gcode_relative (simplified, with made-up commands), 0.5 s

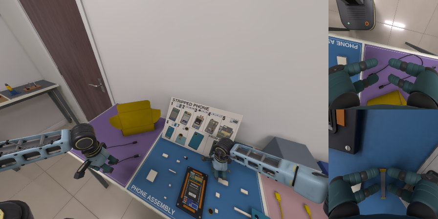R 486 -190 -5, 2 -11 -99, 99 12 0, 14, tips 19 -15 109, 19 15 109, -19 15 109, -19 -15 109. L 299 342 132, 0 0 -100, -1 100 0, 18, tips 19 17 109, 19 -17 109, -19 -17 109, -19 17 109. Base. Camera 137 23 645, 77 20 -61, 25 -97 0

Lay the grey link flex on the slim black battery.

T1 G91 G1 X0.0 Y0.0 Z0.0 A0.0 B0.0 C0.0 S0.0
T1 M100 (thumb) 0.0 6.9 -0.3
T1 M100 (index) 0.0 -6.4 0.4
T1 M100 (middle) 0.0 -8.7 -0.1
T1 M100 (ring) 0.0 8.3 0.2
